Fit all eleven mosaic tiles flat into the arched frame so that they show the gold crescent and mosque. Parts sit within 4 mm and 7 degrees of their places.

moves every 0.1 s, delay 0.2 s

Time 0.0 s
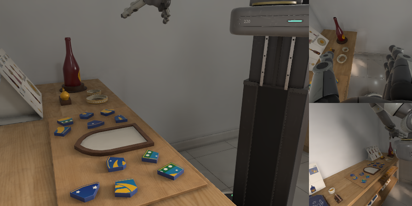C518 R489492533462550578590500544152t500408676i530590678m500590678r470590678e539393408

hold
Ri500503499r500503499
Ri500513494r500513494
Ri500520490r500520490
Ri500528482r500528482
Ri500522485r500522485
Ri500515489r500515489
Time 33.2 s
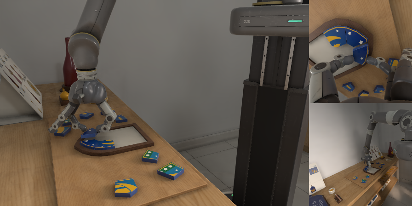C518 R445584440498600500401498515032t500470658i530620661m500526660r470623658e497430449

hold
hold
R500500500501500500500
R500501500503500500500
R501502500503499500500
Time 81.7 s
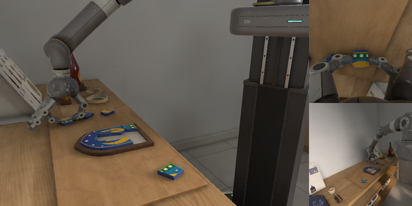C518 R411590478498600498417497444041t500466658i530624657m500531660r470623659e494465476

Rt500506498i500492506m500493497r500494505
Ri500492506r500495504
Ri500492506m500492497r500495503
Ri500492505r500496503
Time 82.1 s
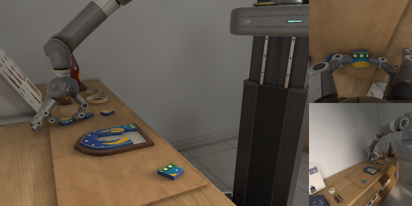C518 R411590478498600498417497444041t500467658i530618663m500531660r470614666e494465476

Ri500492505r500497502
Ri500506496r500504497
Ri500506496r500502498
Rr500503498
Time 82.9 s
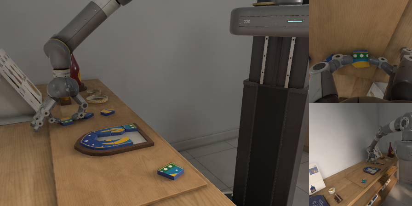C518 R411590478498600498417497444041t500467658i530616664m500531660r470614666e494465476

hold
hold
hold
R500496500
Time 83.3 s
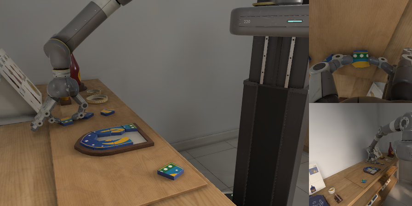C518 R411590478498600498417497444041t500467658i530619662m500531660r470610669e494465476

R500492500
R500485500
R501480500500499500500
R506479497500496500500e503476508
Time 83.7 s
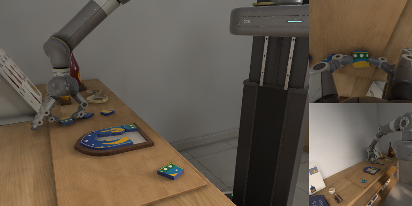C518 R411588478498600498417497444041t500467658i530619662m500531660r470610669e494462476

R513482494500493500500e503473508
R524488489500487500500
R536495484500480499500
R545498479500475499500
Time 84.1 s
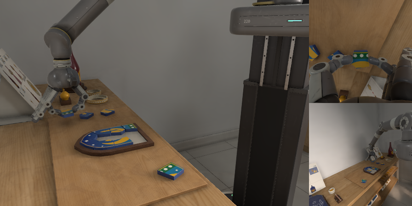C518 R414580476497600498421497439041t500467658i530619662m500531660r470610669e495453478

R551499476500471499500
R553500476500470499500
R553500477500471499500
R552500477500471499500
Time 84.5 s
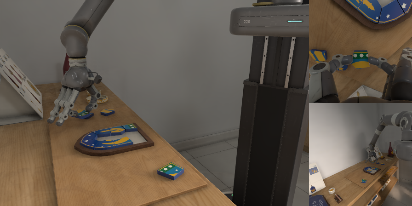C518 R433579467498600498449497414040t500467658i530619662m500531660r470610669e499436481

R552500476500471499500e507479496
R553500476500471499500e506481493
R551500477500472499500
R543502480500476499500
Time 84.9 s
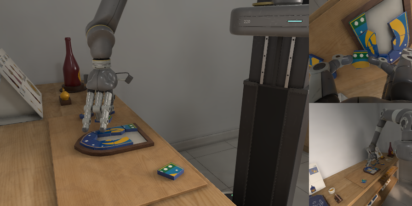C518 R456579457499600498493498400040t500467658i530619662m500531660r470610669e503425479

R534504484500481499500
R522508490500488500500
R511510495500494500500
R504509498
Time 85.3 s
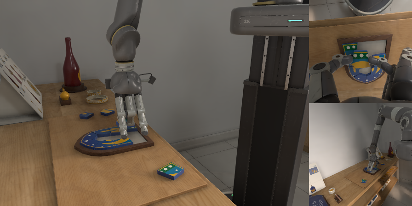C518 R477580447501600498533498406040t500467658i530619662m500531660r470610669e503419469

R501506500500500499500
hold
R500501500
hold
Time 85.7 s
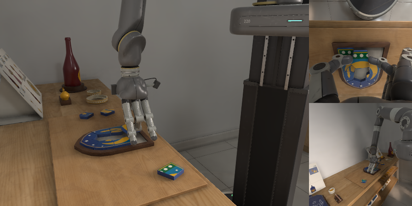C518 R479584446501600498536498407040t500467658i530619662m500531660r470610669e502421468

hold
hold
R500499500500500499500
R500499500501500497500
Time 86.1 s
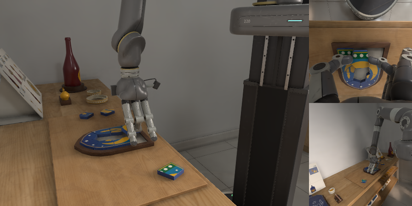C518 R479584446501600498536498407040t500467658i530619662m500531660r470610669e502421468

R500500500502501496500
R501501499502501496500
R500502500502501497500
R501502500501501498500
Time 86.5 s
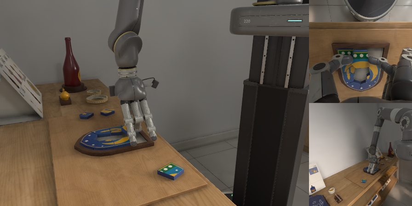C518 R479584446506600500535498406040t500467658i530619662m500531660r470610669e501423471

R501503500500500498500
R500504500
R499504501
R500503501
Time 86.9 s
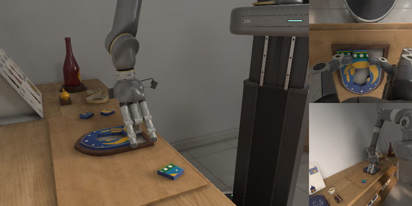C518 R479585446509600501535498406040t500467658i530619662m500531660r470610669e501425471

R500502501
R500502501
hold
hold
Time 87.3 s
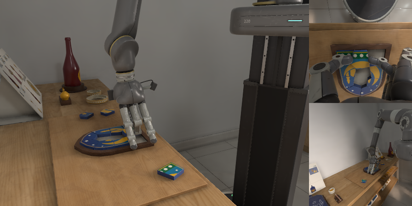C518 R479587447509600501535498406040t500467658i530619662m500531660r470610669e500427471

Ri500502498r500503498
hold
hold
Rt500503499i500502498m500496498r500501500
Rt500500499i500502499m500499500r500498501
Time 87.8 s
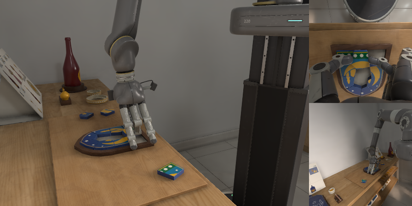C518 R479587447509600501535498406040t500467658i530618663m500531660r470610669e500427471

Rt500498500m500502500
hold
hold
Ri500500501
